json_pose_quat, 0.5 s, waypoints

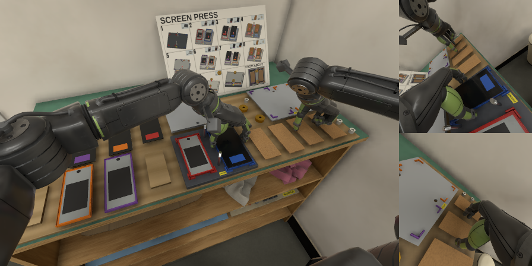R 411 -491 42, 0 -1 -100, 2 -100 1, 61, tips 15 9 124, 23 85 126, 6 85 125, -10 40 67, -21 39 60. L 429 -232 39, 1 -2 -100, 1 100 -1, 79, tips 15 0 124, 24 -94 125, 6 -94 125, -10 -42 57, -22 -42 52. Base. Head -19 46. Camera 98 -30 464, 66 -22 -72, -32 -95 0
{"right": {"position": [0.411, -0.491, 0.042], "rotation": [0.005, 1.000, 0.010, 0.000], "gripper": 0.061, "thumb": [0.015, 0.009, 0.124], "index": [0.023, 0.085, 0.126], "middle": [0.006, 0.085, 0.125], "ring": [-0.010, 0.040, 0.067], "little": [-0.021, 0.039, 0.060]}, "left": {"position": [0.429, -0.232, 0.039], "rotation": [0.005, 0.007, 1.000, -0.007], "gripper": 0.079, "thumb": [0.015, 0.000, 0.124], "index": [0.024, -0.094, 0.125], "middle": [0.006, -0.094, 0.125], "ring": [-0.010, -0.042, 0.057], "little": [-0.022, -0.042, 0.052]}, "base": [0.000, 0.000, 0.000], "head": [-0.330, 0.801]}

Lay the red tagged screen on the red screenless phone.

{"right": {"index": [0.024, 0.084, 0.126], "ring": [-0.010, 0.040, 0.066], "little": [-0.022, 0.039, 0.059]}, "left": {"position": [0.431, -0.229, 0.043], "rotation": [0.003, -0.001, 1.000, 0.030], "ring": [-0.010, -0.040, 0.065], "little": [-0.022, -0.040, 0.056]}, "base": [0.000, 0.000, 0.001]}
